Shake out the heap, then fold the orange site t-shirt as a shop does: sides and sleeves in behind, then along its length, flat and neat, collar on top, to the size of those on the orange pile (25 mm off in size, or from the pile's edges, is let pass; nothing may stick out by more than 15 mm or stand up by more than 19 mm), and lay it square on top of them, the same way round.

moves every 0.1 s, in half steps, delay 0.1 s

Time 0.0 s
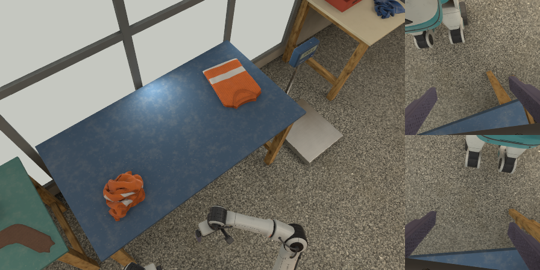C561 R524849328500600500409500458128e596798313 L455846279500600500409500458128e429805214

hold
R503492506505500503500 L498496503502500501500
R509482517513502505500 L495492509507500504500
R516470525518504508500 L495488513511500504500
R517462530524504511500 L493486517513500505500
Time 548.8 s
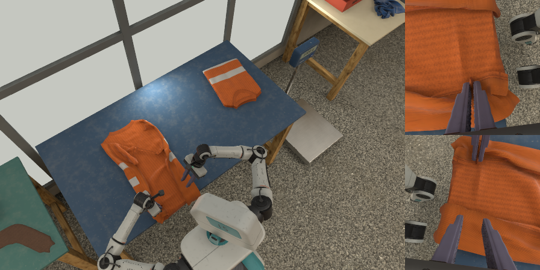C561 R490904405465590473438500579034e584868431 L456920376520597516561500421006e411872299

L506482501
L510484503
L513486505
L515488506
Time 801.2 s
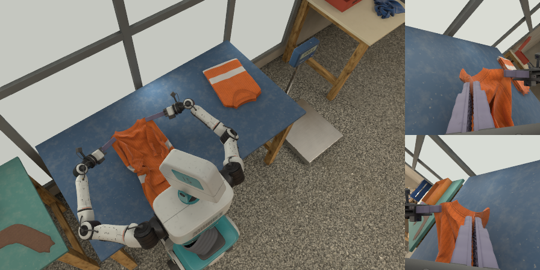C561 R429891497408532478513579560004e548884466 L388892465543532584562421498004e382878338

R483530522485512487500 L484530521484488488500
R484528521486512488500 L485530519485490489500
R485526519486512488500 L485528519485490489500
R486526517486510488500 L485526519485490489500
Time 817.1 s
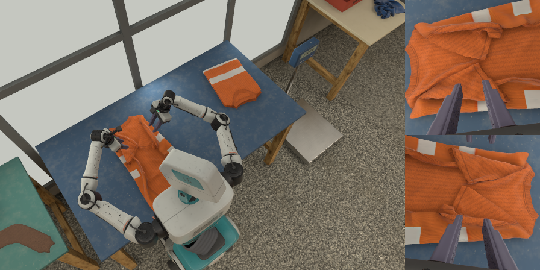C561 R440892482460591485442488581036e535856473 L405894457524592531564509423036e385849363

R502500492504492500500 L509500500501508503500
hold
L500500500
hold
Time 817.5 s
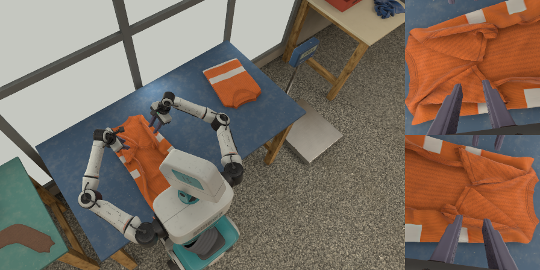C561 R441892481461591485439487578036e536856473 L406894457524592530561510421036e385849364

L500500500
L507510504497500501500
L513520510495498502500
L518528513493498501500
L521532512493500501500
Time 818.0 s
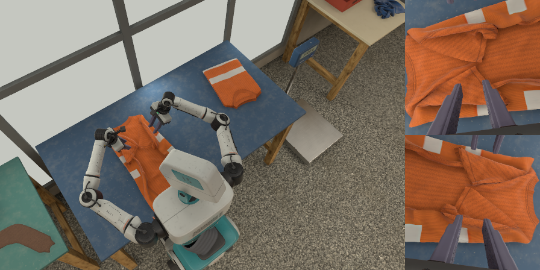C561 R441892481461591485439487578036e536856473 L408897459523593528561508421036e387850367

L519536511490500501500
L518538513490498501500
L516538512490498501500
L512538507490500501500
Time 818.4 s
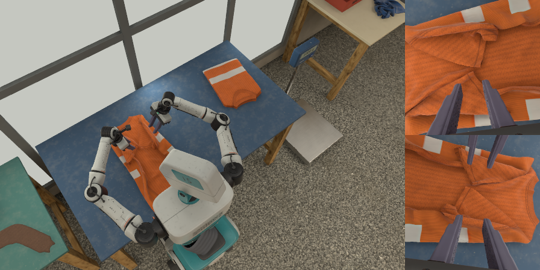C561 R441892481461591485439487578036e536856473 L412905461522595521562503421036e392851373

L509536505493500501500
L507532504495500502500
L505528503
L503522502497500501500
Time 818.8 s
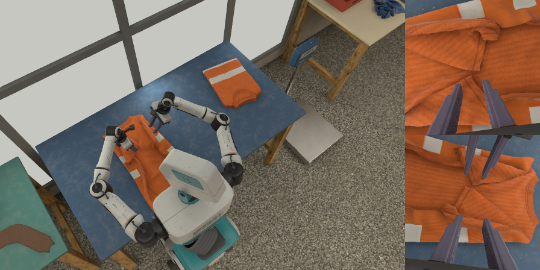C561 R441892481461591485439487578036e536856473 L414913462522596516562499421036e395854377

L502512501
hold
L500500500
hold
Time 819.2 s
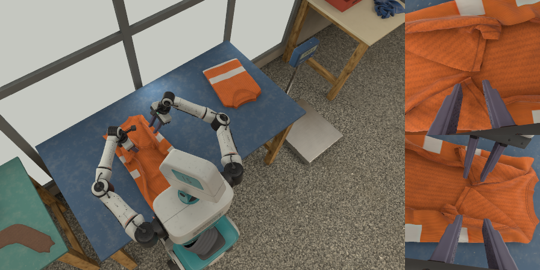C561 R441892481461591485439487578036e536856473 L414915462521597515562499421036e396854377

hold
L500502500
L500506500
L500508500
L500508500
L500508500
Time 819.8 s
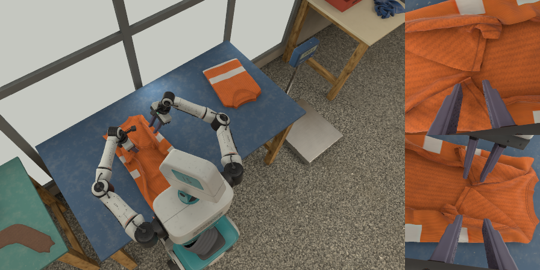C561 R441892481461591485439487578036e536856473 L415916462521597515562499421036e396855377

L500508500
L500508500
L500508500
L500510500
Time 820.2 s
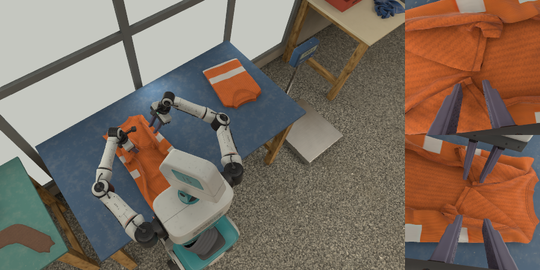C561 R441892481461591485439487578036e536856473 L414918463521597515562499421036e396856377

L500510500
L500508500
L500506500
L500508500
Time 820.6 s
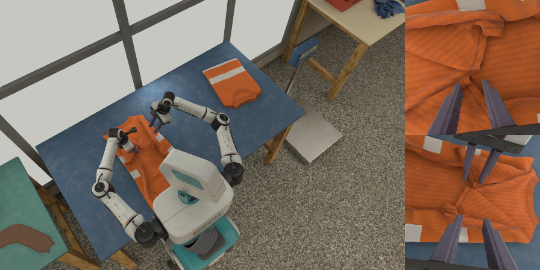C561 R441892481461591485439487578036e536856473 L415920463521597515562499421036e396857377

L500508500
L500508500
L500508500
L500508500
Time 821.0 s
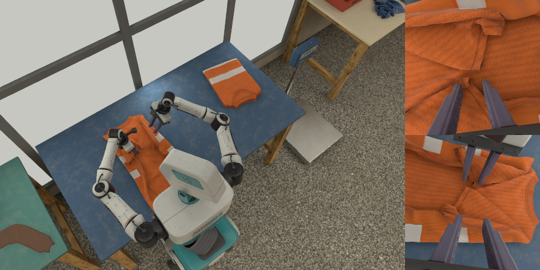C561 R441892481461591485439487578036e536856473 L415921463521597515562499421036e396857377

hold
L500500500
hold
hold
hold
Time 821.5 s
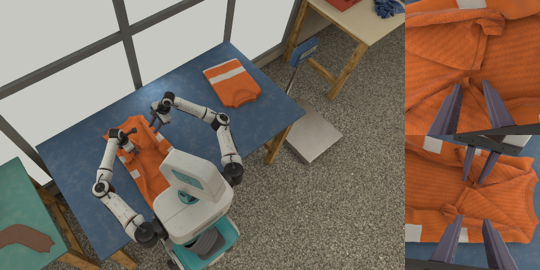C561 R441892481461591485439487578036e536856473 L414921463521597515562499421036e396857377

hold
hold
L500502500500500500497
hold
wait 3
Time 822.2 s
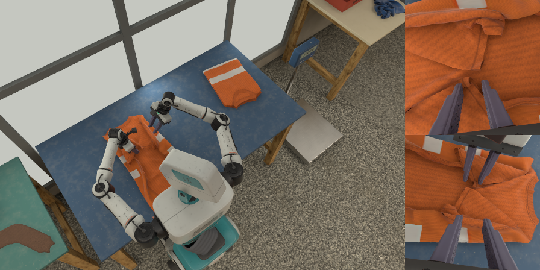C561 R441892481461591485439487578036e536856473 L414921463521597515562499421033e396857377

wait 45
L500502500498500499496
L499502502
L498502503500500500493
L498502503
L498502503500500500497
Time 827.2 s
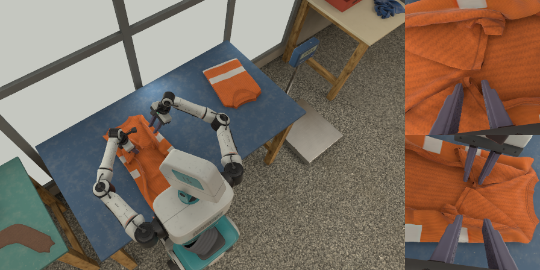C561 R441892481461591485439487578036e536856473 L414921463521597515562499421026e397857378

L498502503
L498502503500500500496
L498502503
L498502503500500500497
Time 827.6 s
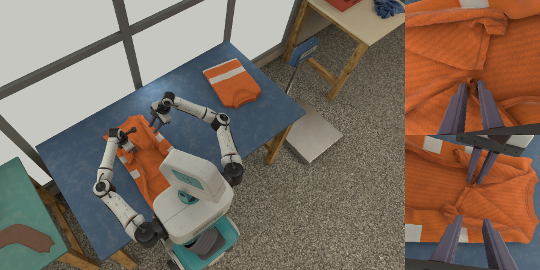C561 R441892481461591485439487578036e536856473 L414921464521597515562499421019e397857378

L498502503
L498502503500500500497
L497502505
L498502503500500500493
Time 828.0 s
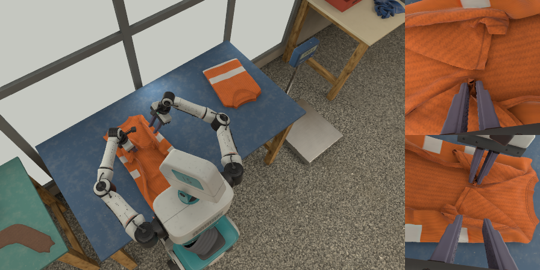C561 R441892481461591485439487578036e536856473 L413921464521597515562499421013e398857379

L496502503500500500493
L495502504
L493502508
L493502508
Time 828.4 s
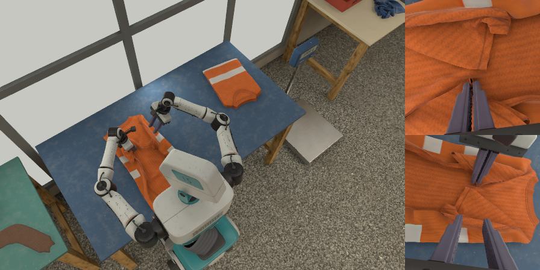C561 R441892481461591485439487578036e536856473 L413921465521597515562499421004e399857380

hold
hold
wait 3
L500496500
L499490502
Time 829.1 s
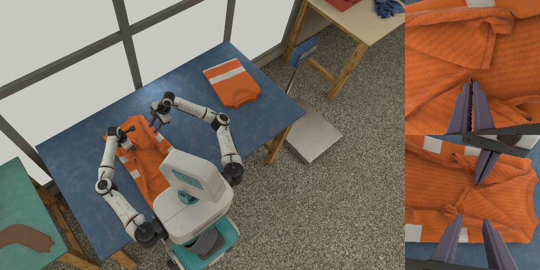C561 R441892481461591485439487578036e536856473 L412921466521597515562498421004e399857380

L496482503
L497478501
L493474501
L488474500
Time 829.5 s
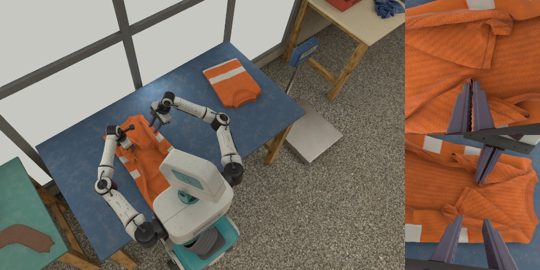C561 R441892481461591485439487578036e536856473 L411917466521597515562499421004e399854381

L488474500
L488478498
L488480498
L489486499
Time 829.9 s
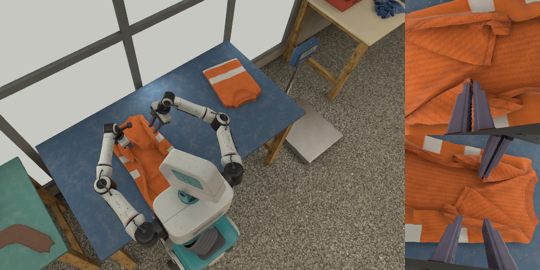C561 R441892481461591485439487578036e536856473 L409912465521597515562499421004e398852380

L496492500
L498498499
hold
hold
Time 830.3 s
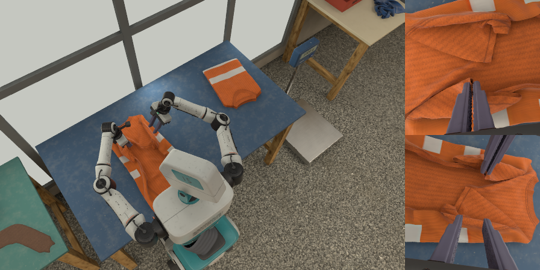C561 R441892481461591485439487578036e536856473 L408910465521597515562499421004e398851380

R495506493499500497500 L497494498501500498500
R490514485 L492488498505500496500
R486518481500500496500 L488482498507502495500
R483520477498500495500 L489480496510502494500
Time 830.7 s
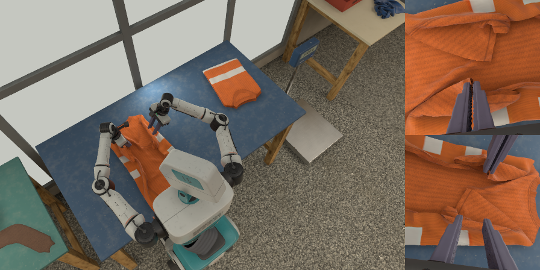C561 R439894479463592485439488579036e533856472 L406908465524596518561500421004e396851378

R481522476498500492500 L488476498510500494500
R481526476498500492500 L484476496509500491500
R480526478499500493500 L482474495511500492500
R483528477499500493500 L482474495511500492500
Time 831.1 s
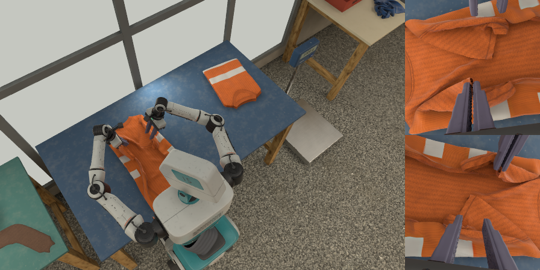C561 R435900474468593484439493579036e527857471 L403902464529592525561503421004e392851373

R482528479499502493500 L482474495511500492500
R483530481498502492500 L482474495512502491500
R483530481499500493500 L481474494511502492500
R484528484499500493500 L481474494509500491500
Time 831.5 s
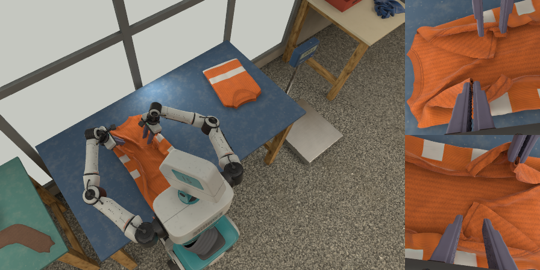C561 R431906469474595483439497579036e521859468 L399897463534588533561506421004e388851368

R486526488500500496500 L483476493509500491500
R486526488500500496500 L483478493508500493500
R488524489501500494500 L484480496508500493500
R490522490500500496500 L486480497508502493500
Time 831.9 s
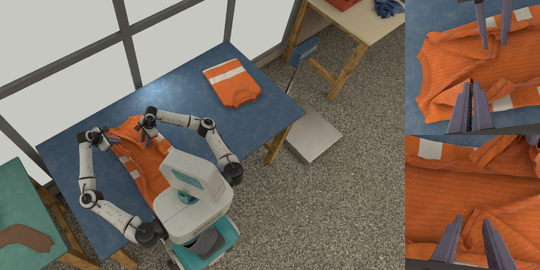C561 R428912466478596483439500579036e516860466 L395891461539583539561508421004e386852364

R492520493500500496500 L487484495506502494500
R494516494 L490488497505500496500
R497508498501500498500 L494494499
L498498499
